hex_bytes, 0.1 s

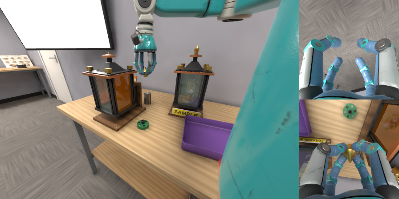R -16 64 421, 0 100 1, -46 -1 89, 15, tips 0 -13 122, 15 0 122, 0 15 123, -13 0 122. L -362 -20 -219, -1 100 -1, 97 1 -24, 41, tips 0 27 123, 27 0 123, 0 -27 123, -27 0 123. Base. Head -50 24. Camera 1075, 0 41 91, 100 0 0

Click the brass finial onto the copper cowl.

8288357BD800800800FF2800800800800800800800800800800800800800800800800800800ACD800800800800800800800800800800800800800800800800800
